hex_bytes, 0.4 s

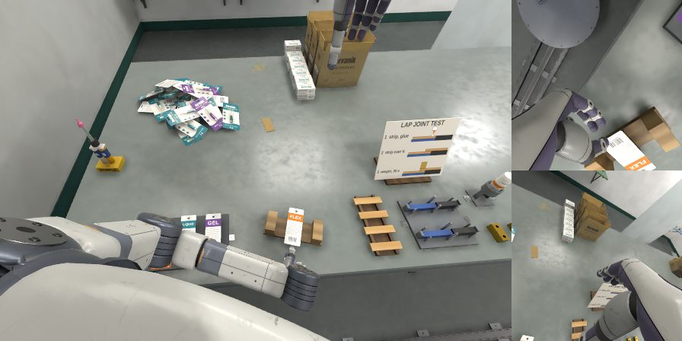R 151 217 441, 0 100 0, 40 0 92, 96, tips 15 -12 123, 21 106 124, 4 106 125, -13 107 122, -28 104 102. L 103 734 241, 19 45 87, 10 -89 44, 14, tips 15 -32 124, 23 -61 125, 6 -61 125, -10 -40 66, -22 -39 60. Base. Camera 799, 0 80 60, 100 0 0

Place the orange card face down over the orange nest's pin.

8008008008008008000008008008008008008008008008008008008008008008007F47DC82C800800800D9B800800800800800800800800800800800800800800800800800800
